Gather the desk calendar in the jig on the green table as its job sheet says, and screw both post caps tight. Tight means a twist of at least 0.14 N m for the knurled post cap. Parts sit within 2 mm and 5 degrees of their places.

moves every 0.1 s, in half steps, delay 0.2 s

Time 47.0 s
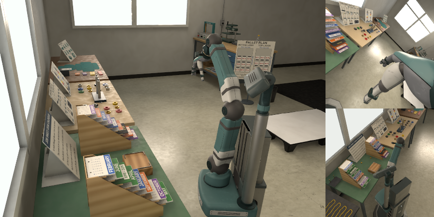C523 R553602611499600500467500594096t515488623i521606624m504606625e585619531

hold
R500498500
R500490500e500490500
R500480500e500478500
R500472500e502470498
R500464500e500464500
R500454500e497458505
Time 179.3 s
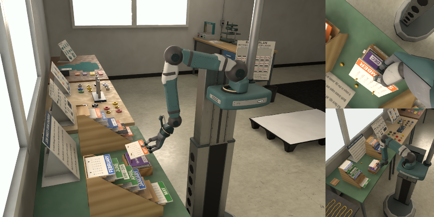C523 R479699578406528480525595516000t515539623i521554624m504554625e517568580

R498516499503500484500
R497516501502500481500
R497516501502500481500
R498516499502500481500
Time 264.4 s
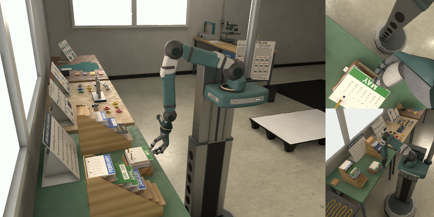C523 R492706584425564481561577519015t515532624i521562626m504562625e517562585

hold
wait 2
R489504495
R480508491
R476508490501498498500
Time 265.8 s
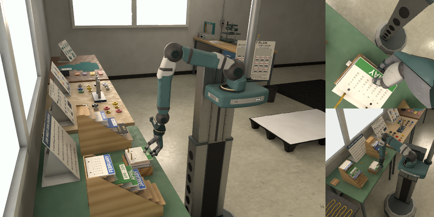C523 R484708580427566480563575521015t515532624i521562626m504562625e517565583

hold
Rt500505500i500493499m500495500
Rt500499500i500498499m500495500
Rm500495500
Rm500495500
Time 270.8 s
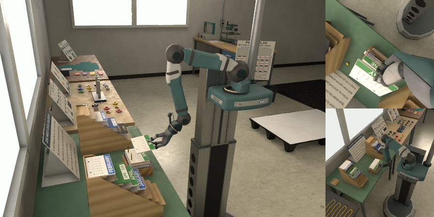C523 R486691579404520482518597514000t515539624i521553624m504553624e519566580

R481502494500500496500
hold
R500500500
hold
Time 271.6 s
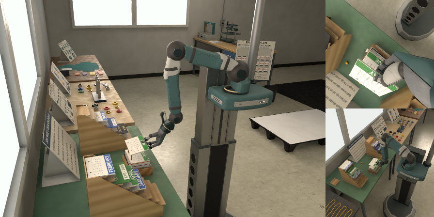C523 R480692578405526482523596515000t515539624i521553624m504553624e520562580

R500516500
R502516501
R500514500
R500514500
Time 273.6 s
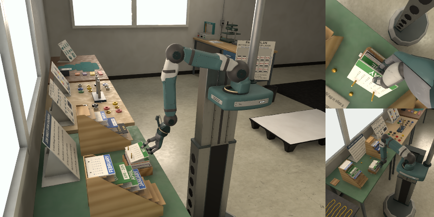C523 R479702578411543482540590517010t515534624i521558625m504559624e519566580

R507504503503500484500
R517504505500500489500
R526502509500502496500
R541492516499506497500
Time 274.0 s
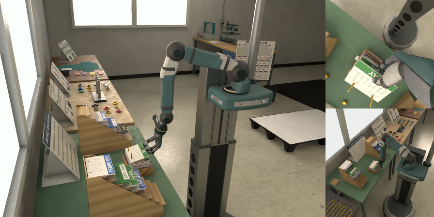C523 R480703579417552483550585518010t515534624i521558625m504559624e519563580

R557482520498508499500
R563472521499506502500t500499500i500502500m500502500
R558466521499506502500
R543474517499504502500i500503501m500502501
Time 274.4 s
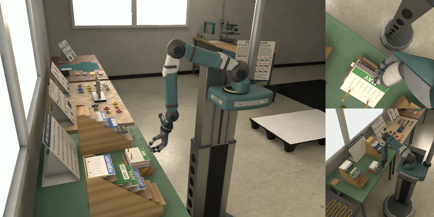C523 R489701582417554485552584515010t515534624i521558625m504559624e520561582

R526484509
Rt500499500
R502498501m500501500
hold
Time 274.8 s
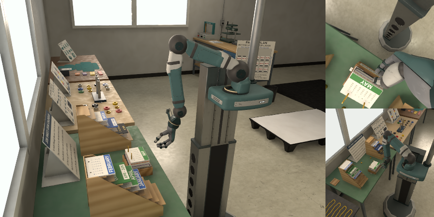C523 R499695586416553488552585514013t515533624i521561626m504561625e522555584

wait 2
B503500500
B510500500
B521500500
B533500500
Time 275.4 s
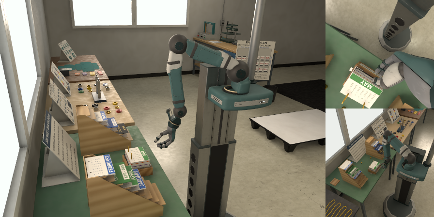C523 R499695585416553488552585514015t515532624i521561626m504562625e522555583

B543500500
B551500500
B557500500
B562500500
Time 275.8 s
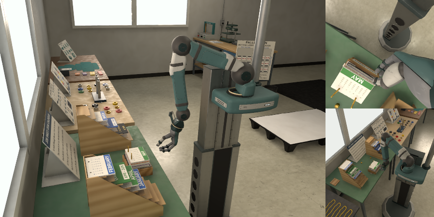C523 R503695573416553488552585514015t515532624i521561626m504562625e527555571

B566500500
B566500500
B564500500
B560500500
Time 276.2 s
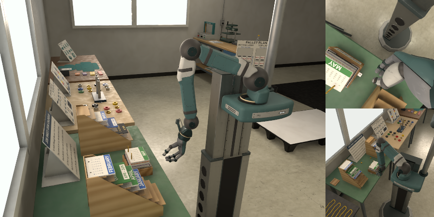C523 R512695548416553488552585514015t515532624i521561626m504562625e536555546

B555500500
B548500501
B539500501
B529500500
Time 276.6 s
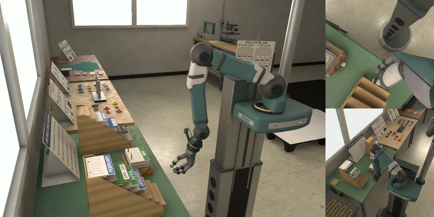C523 R520695525416553488552585514015t515532624i521561626m504562625e545555521

B518500500
hold
hold
R495498502 B500500500
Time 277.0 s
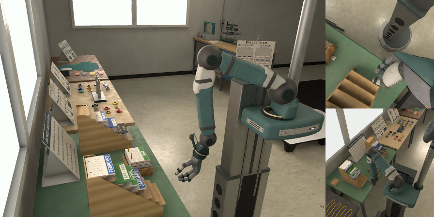C523 R526695510416553488552585514015t515532624i521561626m504562625e549555508

R472488494
R446478483499498497500
R426468480500496496500
R410462480500496496500
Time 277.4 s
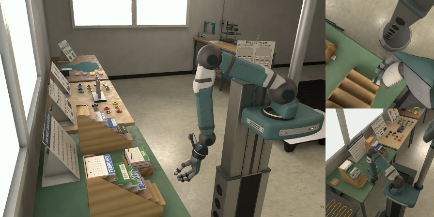C523 R523694509416553487551585514015t515532624i521561626m504562625e550554508

R408462477500496496500
R408462475500496496500
R410466476501496494500
R412476476501496492500
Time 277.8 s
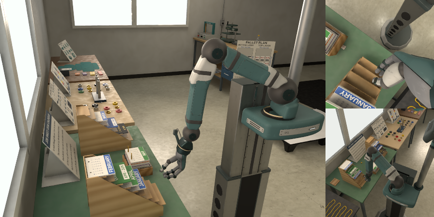C523 R508688505418556486554583515015t515532624i521561626m504562625e553548505

R423488477500496489500
R435498478501498487500
R453502483500498489500
R472502490501498494500
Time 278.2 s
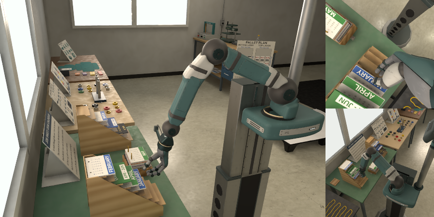C523 R487682499423561483559579517015t515532624i521561626m504562625e552549504

R488502497
R496500498
hold
hold
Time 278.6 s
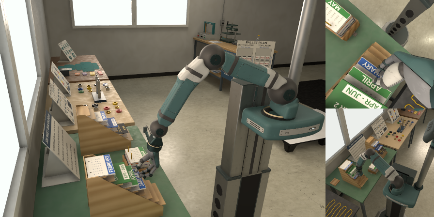C523 R480682497427566483563575519015t515532624i521561626m504562625e550553502

hold
R491504496
R480508491
R476506490
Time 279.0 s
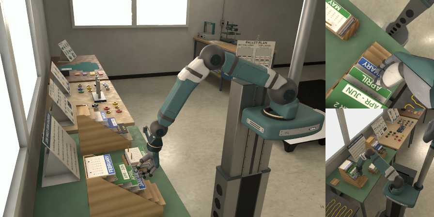C523 R480682497426565483563576519015t515532624i521561626m504562625e550553502

R476502490500498500500
R480502491
R482500492
hold
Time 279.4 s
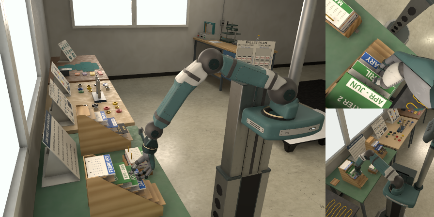C523 R474684495427566482563575519015t515532624i521561626m504562625e549557501

R496500498
hold
hold
Rt500504500i500494499m500495500
hold
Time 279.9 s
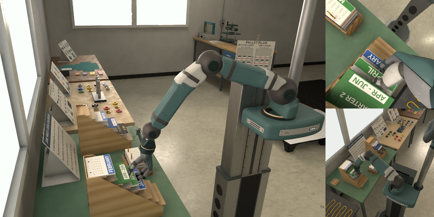C523 R472684494427566482563575519015t515532624i521561626m504562625e548559501

Ri500494500m500495500
Rt500499500i500501500m500495500
Ri500501500m500495500
Rm500495500
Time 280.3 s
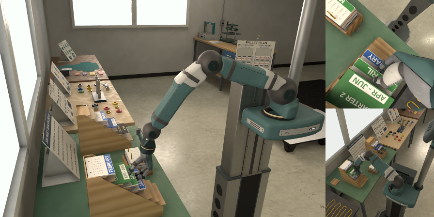C523 R472684494427566482563575519008t515534624i521557626m504557625e548559501

Rt501505499i500495499m500499499
Rt501514496i499490497m500498498
Rt502521493i499486495m500496497
Rt502520492m500494496
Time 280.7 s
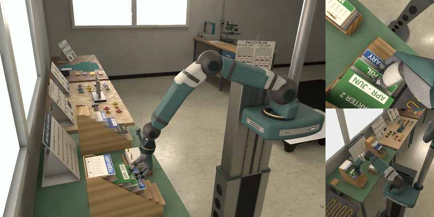C523 R472684494427566482563575519007t515533624i521557625m504554626e548559501

R502500501500500500500i499488495
R507502503499500508500t502519493
R513502506498500519500m501494497
R518500508498500525500
R521500507497500527500
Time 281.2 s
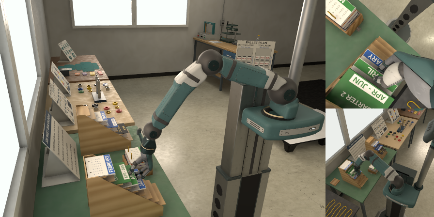C523 R473684494424563482560578519002t515537623i520554625m504554625e549558501

R523502508496500529500
R523502508496500529500
R525502509496500529500
R528502510496502529500
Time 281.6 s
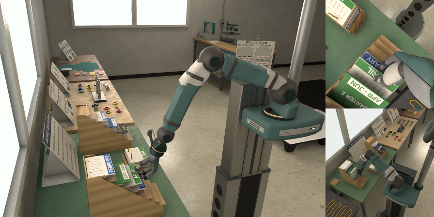C523 R476683495413546481543589517000t515539623i520554625m505554624e550555502

R536502512496502529500
R546502516498502525500
R558502521497502521500
R569502526499504517500
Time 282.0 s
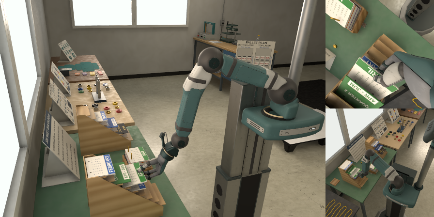C523 R482683497405525481523596514000t515539623i520553624m505553624e549557502

R581504529499504517500
R591512531498506519500
R595524533498506514500
R593534532499508508500
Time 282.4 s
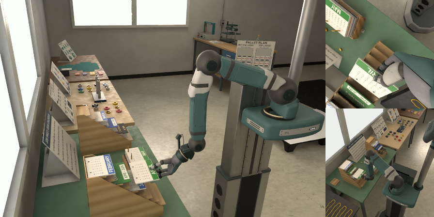C523 R497683503402512483510599513000t515538623i520553624m505553624e548560504

R588542532500508504500
R583544530500508500500
R570538524500506500500
R551526518500504500500
